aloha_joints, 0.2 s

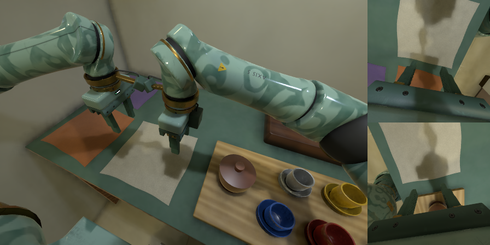R joints 101 -9 -76 90 -140 130 141, 396 119 145, -1 1 -100, 100 0 -1, 55. L joints 100 72 -72 132 143 -127 15, 395 299 149, 1 0 -100, -100 1 -1, 56. Torso joints 216. Base. Head 22 47. Camera 195 29 448, 63 25 -73, 37 -93 0
[1.752, 1.256, -1.258, 2.298, 2.504, -2.209, 0.260, 0.51, 1.757, -0.162, -1.328, 1.562, -2.443, 2.277, 2.461, 0.50, 0.216, 0.000, 0.000, 0.000, 0.383, 0.821]

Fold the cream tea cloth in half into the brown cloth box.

[1.654, 1.285, -1.253, 2.311, 2.378, -2.130, 0.191, 0.51, 1.702, -0.171, -1.363, 1.555, -2.470, 2.230, 2.473, 0.50, 0.216, 0.000, 0.000, 0.000, 0.383, 0.821]
